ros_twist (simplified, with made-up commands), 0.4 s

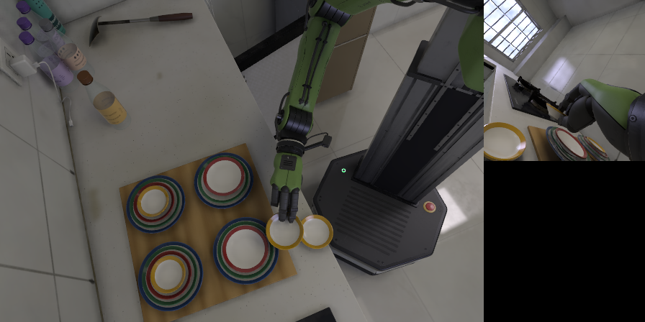R 384 -241 505, 71 22 -67, 64 20 74, 0, tips 15 39 124, 25 52 125, 6 52 125, -10 42 56. Base. Camera 570 -157 1254, -31 -29 -90, -48 87 -11

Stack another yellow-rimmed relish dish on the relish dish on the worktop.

twist: {linear: {x: -0.099, y: 0.132, z: -0.029}, angular: {x: -0.01, y: 0.00, z: -0.39}}
gripper: {position: 0.000}
thumb: {thumb_x: 0.000, thumb_y: 0.000, thumb_z: 0.000}
index: {index_x: 0.000, index_y: 0.000, index_z: 0.000}
middle: {middle_x: 0.000, middle_y: 0.000, middle_z: 0.000}
ring: {ring_x: 0.000, ring_y: 0.000, ring_z: 0.000}
cmd_vel: {linear: {x: 0.000, y: 0.000}, angular: {z: 0.000}}
